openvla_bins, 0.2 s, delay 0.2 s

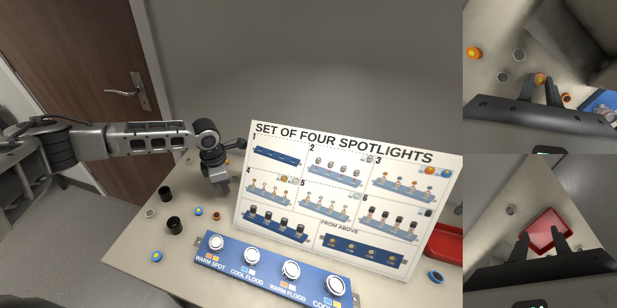R 587 153 448, 0 74 68, 67 50 -55, 44. L -18 99 583, 21 70 68, 17 66 -73, 23. Base. Camera 507, 0 -74 -67

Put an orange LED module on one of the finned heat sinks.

128 128 128 128 128 128 102 123 139 93 129 144 142 39 128 128 128
